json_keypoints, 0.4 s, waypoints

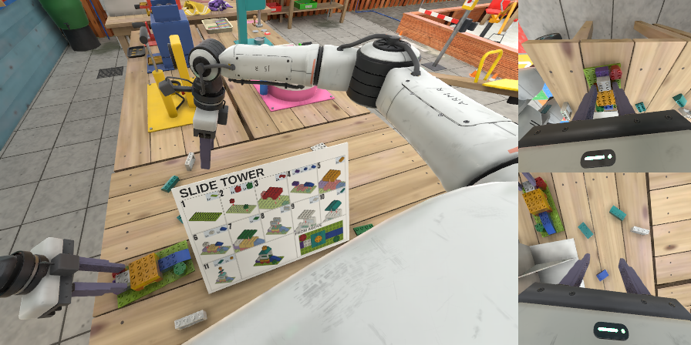R 576 -110 188, 9 17 -98, 89 -46 0, 70. L 413 200 60, -1 -39 -92, 100 -3 0, 38. Base. Head -29 50. Camera 137 -37 611, 56 -31 -77, -48 -88 0
{"right": {"points": [564.7, -131.4, 306.0, 536.0, -89.7, 188.4, 615.4, -131.1, 188.4]}, "left": {"points": [414.4, 246.7, 170.1, 442.1, 199.3, 59.7, 384.6, 200.7, 59.6]}, "base": [0.0, 0.0, 0.000], "head": [-0.502, 0.876]}

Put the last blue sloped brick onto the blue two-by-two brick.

{"right": {"points": [565.1, -149.9, 282.1, 530.2, -136.1, 163.2, 597.2, -128.6, 163.5]}, "left": {"points": [469.3, 268.4, 205.7, 498.8, 237.4, 89.6, 438.2, 239.0, 89.6]}}
